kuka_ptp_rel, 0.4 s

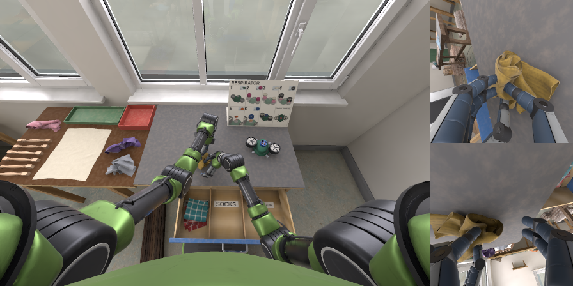R joints -23 -6 102 15 -51 -142, 451 58 795, -8 65 -76, -99 4 14, 70, tips 0 -44 145, 12 43 147, -12 43 147. L joints -20 30 61 -1 -96 170, 517 84 806, -61 37 -70, 60 -35 -72, 7, tips 0 12 144, 12 -13 148, -12 -12 145. Torso joints 609. Base. Head 0 57. Camera 103 0 1601, 54 0 -84, 0 -100 0

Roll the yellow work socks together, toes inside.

R: PTP_REL {A1 -0.10, A2 0.05, A3 -0.93, A4 0.11, A5 0.86, A6 -0.19}
R: GRIP(71.0)
L: PTP_REL {A1 0.01, A2 0.02, A3 -0.05, A4 0.00, A5 0.02, A6 -0.01}
L: GRIP(0.4)
